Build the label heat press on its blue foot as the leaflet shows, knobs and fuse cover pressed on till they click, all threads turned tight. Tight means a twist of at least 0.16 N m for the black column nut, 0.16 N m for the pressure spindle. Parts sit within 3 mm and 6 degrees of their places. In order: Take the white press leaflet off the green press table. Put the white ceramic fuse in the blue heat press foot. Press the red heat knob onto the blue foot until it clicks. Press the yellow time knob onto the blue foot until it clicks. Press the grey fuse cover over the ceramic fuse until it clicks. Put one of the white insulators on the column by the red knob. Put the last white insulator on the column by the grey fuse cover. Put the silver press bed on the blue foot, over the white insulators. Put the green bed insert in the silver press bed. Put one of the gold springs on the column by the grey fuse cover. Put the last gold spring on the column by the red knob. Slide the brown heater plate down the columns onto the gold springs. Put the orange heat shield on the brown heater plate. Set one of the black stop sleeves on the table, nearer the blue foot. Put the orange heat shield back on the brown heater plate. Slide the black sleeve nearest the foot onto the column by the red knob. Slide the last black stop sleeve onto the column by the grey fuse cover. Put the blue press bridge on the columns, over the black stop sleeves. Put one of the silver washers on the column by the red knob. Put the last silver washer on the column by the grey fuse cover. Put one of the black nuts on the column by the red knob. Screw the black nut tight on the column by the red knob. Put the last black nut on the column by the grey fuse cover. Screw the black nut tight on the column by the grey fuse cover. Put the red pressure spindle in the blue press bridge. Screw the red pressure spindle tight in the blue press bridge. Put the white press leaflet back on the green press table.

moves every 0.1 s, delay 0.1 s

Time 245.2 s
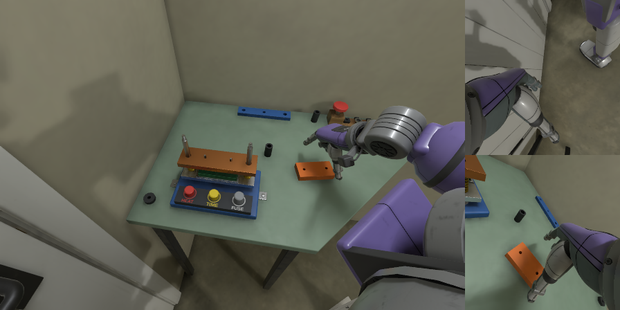C550 R561613339509599504467499594080t511484621i522613621m507545563r489543556e616556259 L451727156522576439551438441096t515512623i521394624m504394625r487393622e464602166 E464550

R497503498498517506500e500500505
R497503498498516506500e500497507
R497502499499511504500
hold
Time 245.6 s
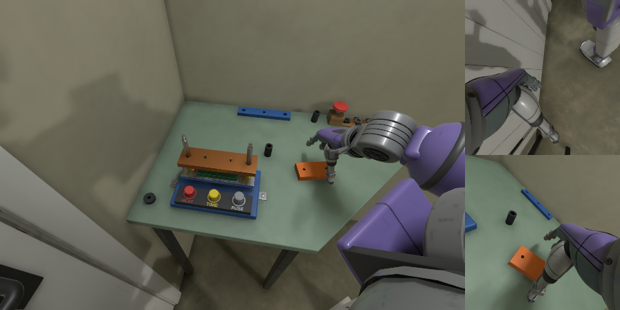C550 R559615338500600500494500600080t511484621i522613621m507545563r489543556e616555263 L450727156522576440551438441096t515512623i521394624m504394625r487393622e464602166 E464550

R500500500
hold
hold
Ri500499500m500498503
Rt502502501i501497501m499498522r501500502
